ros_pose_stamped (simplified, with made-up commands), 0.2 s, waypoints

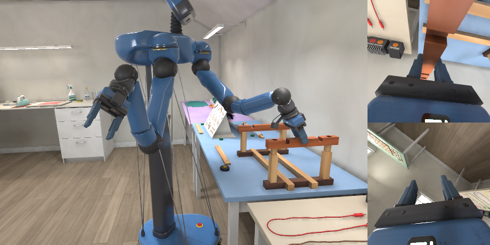R 167 -725 1206, 13 -75 -65, 44 63 -64, 60. L 685 -72 1045, 41 26 -87, -53 85 0, 32. Base. Camera 682 -1190 1371, -45 86 -23, 89 46 -3
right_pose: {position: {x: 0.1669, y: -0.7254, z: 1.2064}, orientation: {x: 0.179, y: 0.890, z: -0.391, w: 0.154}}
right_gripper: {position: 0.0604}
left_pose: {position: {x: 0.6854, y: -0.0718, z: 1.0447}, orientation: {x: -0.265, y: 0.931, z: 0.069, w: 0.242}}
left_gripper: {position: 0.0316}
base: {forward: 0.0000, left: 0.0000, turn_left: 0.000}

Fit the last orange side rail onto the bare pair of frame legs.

right_pose: {position: {x: 0.1668, y: -0.7250, z: 1.2065}, orientation: {x: 0.179, y: 0.890, z: -0.391, w: 0.154}}
left_pose: {position: {x: 0.6851, y: -0.0718, z: 1.0365}, orientation: {x: -0.264, y: 0.931, z: 0.068, w: 0.242}}
left_gripper: {position: 0.0002}
